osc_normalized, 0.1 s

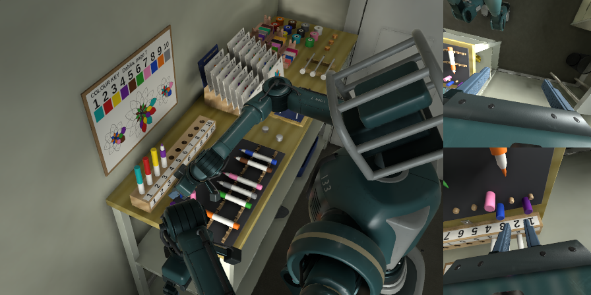R 547 31 65, 55 4 -83, -7 100 0, 28. L 295 342 259, 0 0 -100, 0 100 0, 110. Base. Camera 61 661 1022, 33 -63 -70, -88 -47 0

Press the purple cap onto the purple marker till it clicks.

[-0.009, 0.046, -0.002, 0.001, 0.012, 0.006, 0.50, 0.000, 0.000, 0.000, 0.000, 0.000, 0.000, -1.00, 0.000, 0.000, 0.000]
